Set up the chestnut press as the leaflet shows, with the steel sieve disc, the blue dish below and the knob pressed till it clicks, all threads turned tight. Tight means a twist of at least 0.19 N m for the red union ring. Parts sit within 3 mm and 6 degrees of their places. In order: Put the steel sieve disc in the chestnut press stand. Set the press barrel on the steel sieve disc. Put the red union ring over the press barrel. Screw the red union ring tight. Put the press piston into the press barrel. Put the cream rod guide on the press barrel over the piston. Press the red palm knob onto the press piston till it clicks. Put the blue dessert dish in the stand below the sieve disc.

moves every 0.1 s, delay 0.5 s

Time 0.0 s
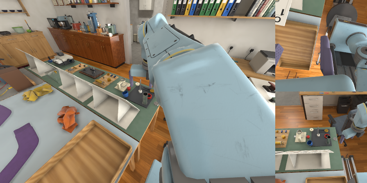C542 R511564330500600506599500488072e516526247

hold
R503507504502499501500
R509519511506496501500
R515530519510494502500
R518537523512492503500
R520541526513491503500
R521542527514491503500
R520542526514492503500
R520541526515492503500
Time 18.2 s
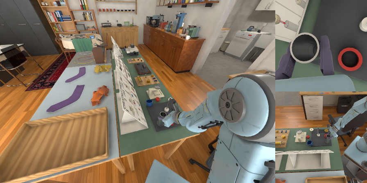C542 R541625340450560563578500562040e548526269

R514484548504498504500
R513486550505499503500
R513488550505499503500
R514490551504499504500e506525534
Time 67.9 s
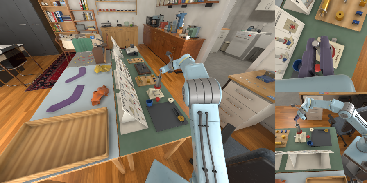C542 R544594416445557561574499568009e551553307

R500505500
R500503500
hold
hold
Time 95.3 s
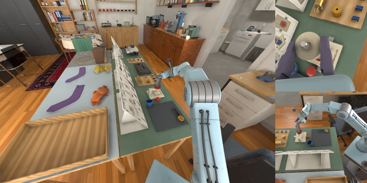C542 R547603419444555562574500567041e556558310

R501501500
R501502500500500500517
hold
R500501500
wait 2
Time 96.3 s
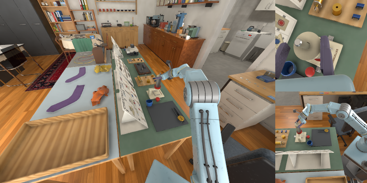C542 R548605419444555562574500567059e556558311

R513517471500503500500e501481483
R506532471500504500500
R500542473500505500496
R498547474500505500500
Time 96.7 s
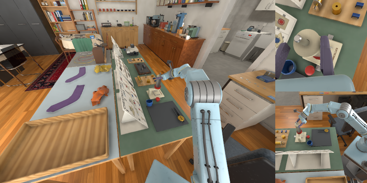C542 R551603416444555562574500567059e558555309

R497548473500505500500
R497546475499505500500
R497544476499505500500
R498533481500504500500
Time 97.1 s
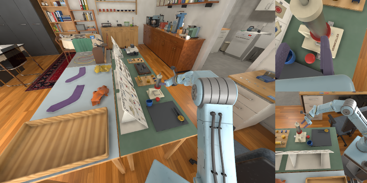C542 R554616404447554565578500563057e558549303

R499524487
R499512494500501500500
hold
hold
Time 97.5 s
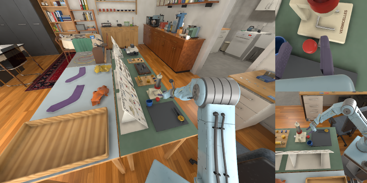C542 R553638392453554569583500556055e559550304

R500500500
R499502501
R493508507e493508508
R488515512
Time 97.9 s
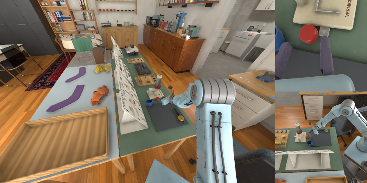C542 R553642390454554570584500555055e559551305

R488515512
R492510508
R493507505
R494506504
R497503503
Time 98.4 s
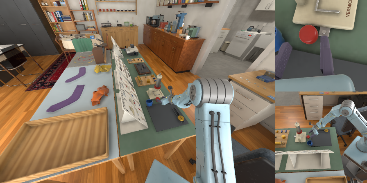C542 R551644392454554570584500555055e556555308

hold
hold
R501500500500500500460
R501501500500500500460
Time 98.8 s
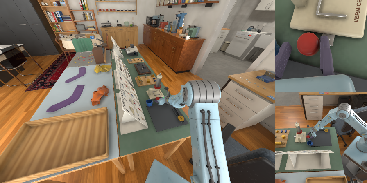C542 R547649395454554570584500555055e554558311

R500501500500500500460
R500500500500500500460
R500499500500500500463
hold
R500500500
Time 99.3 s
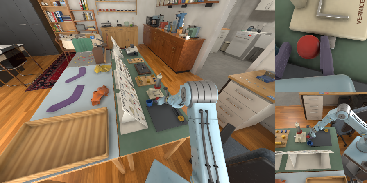C542 R547650396454554570584500555052e554558311

hold
hold
R500488500
R501474501500499500500
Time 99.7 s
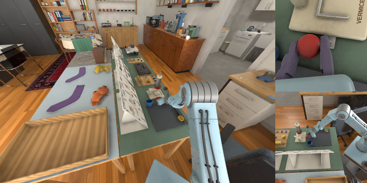C542 R547650396454554570584500555036e554558311

R502463504500498500500
R503459507499497500500
R504454509500497500500
R504451510500496500500
R504451511500496500500
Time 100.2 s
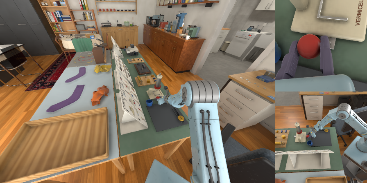C542 R547644396454554570583500555036e555555309

R505450512500496500500
R506450514500496500500e498495495
R507453515500496500500
R507454516501496500500
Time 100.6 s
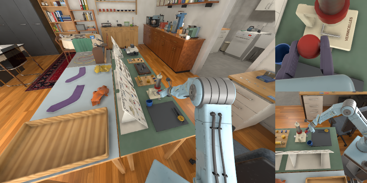C542 R548625399450554567581500559036e556548302

R508458516501496501500
R506467514
R504479510500498500500
R502488505
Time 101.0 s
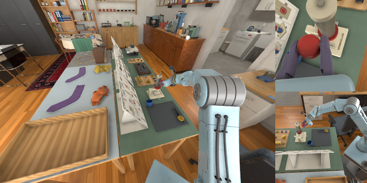C542 R551601406446555564576500565036e556545300

hold
hold
hold
R492502508
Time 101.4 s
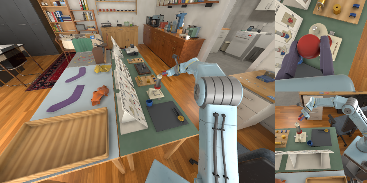C542 R553588411443555562574500567036e558548302

R484504516
R482506518
R487505514
R493505508
R497507504
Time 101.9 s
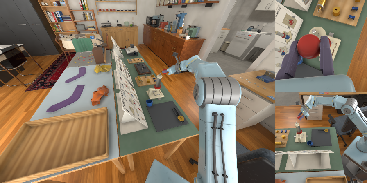C542 R552588412443554562574500568036e558549304

R500506500
R500508500
R500509500
R500509500
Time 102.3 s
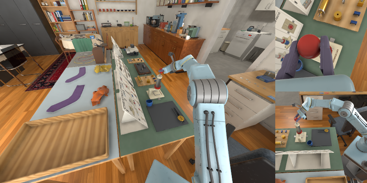C542 R547590418443555561573500568036e556555308

R501506500
hold
R500505501
hold
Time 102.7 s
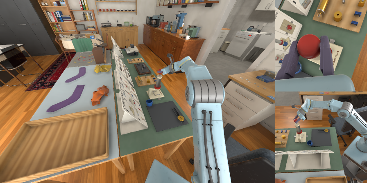C542 R546593419443554562574500568036e556555309

hold
R500507501
R500509501
R500511501
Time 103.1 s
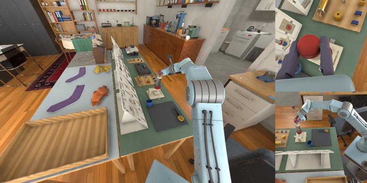C542 R546594419443554562574500568036e556555309

R500513501
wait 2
R500509502
R500505502
R500501502
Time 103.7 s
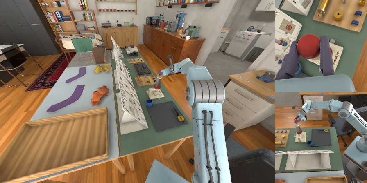C542 R547594419443553562574500568036e556555309

R500499501
R500500501
R500502500
R500503500
R501504500
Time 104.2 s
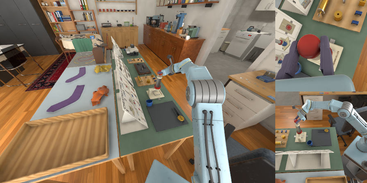C542 R547594419443554562574501568036e556555309

R501505501
hold
hold
R500505501500500499514
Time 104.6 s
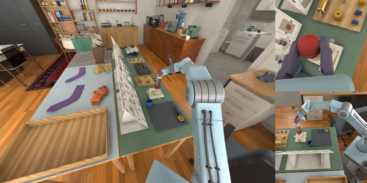C542 R546594419443554562574500568036e556555309

hold
hold
hold
hold
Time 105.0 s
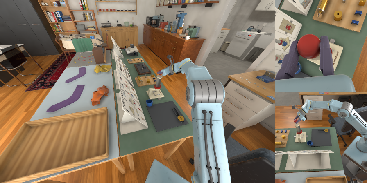C542 R547594419443554562574501568036e557555309

hold
R508495494
R515493486500500500522
R512499475498498501500
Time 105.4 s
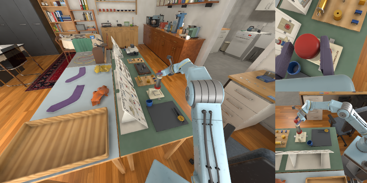C542 R547595419443554562574500568050e556556309

R500512468496495501500
R487526467495493501500
R479536469494492501500e494493493
R477544473494492502500e494501501
R480546476494492502500
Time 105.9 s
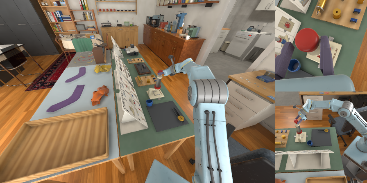C542 R551594413442555561573501569058e558551305

R483549478493492502500
R484549480494492502500
R485548481494492501500
R486545483494492501500
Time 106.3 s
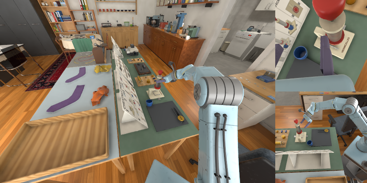C542 R545606401436557551566507575072e557548302

R489536487495494501500
R493525491497496501500
R496512495
R499503498
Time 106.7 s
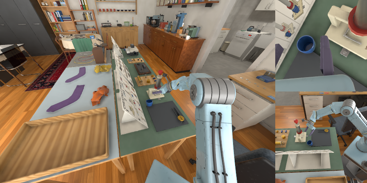C542 R537627392429559538557515581072e558553307

hold
hold
R494508501
R488515501
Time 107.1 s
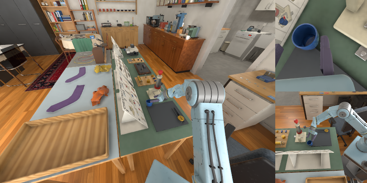C542 R533641387426560529550521584072e558558311

R486516501499500500500
R490511500
R493508500
R494507500
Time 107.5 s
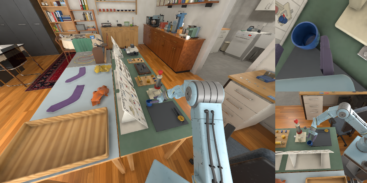C542 R532642387426560529550521584072e558558311

R495506500
R495505499
R497503499
R499501500
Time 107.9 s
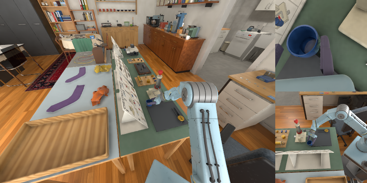C542 R527648387426561528550522584072e556561313

hold
R500500500500500500460
R500500500500500500460
R500500500500500500460
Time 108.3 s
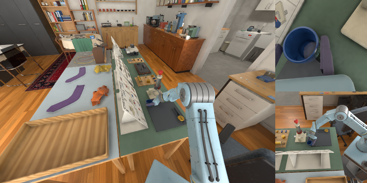C542 R526650387426561528550522584072e555562314

R500500500500500500460
R500500500500500500490
R500500500500500500490
R500500500500500500490
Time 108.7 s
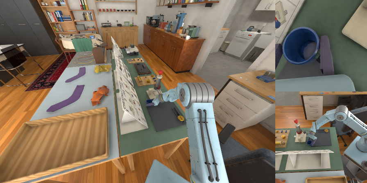C542 R526650387426561528550522584060e555562314

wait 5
R504488501501500500500
R510477502502500500500
R525475505503501501500
R540481509505503502500
R549484512506504502500
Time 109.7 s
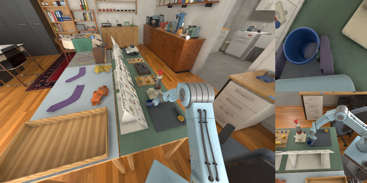C542 R525650387426561528550522584057e555562314

R549485515507504501500
R546492524508503501500
R543497533508504502500
R534505542508504502500
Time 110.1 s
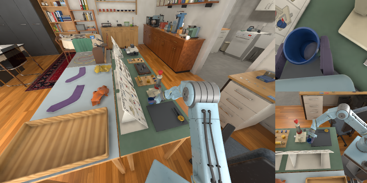C542 R536641389426558533551518584057e560559311

R524510547508504501500
R517514548507504501500
R513514546507504502500
R509511537506503501500
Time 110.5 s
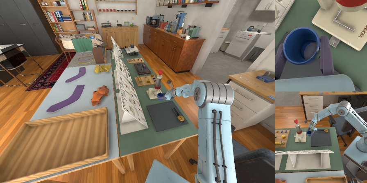C542 R556637399427553543555510583057e572564313

R506508526504503501500
R503503513
hold
hold
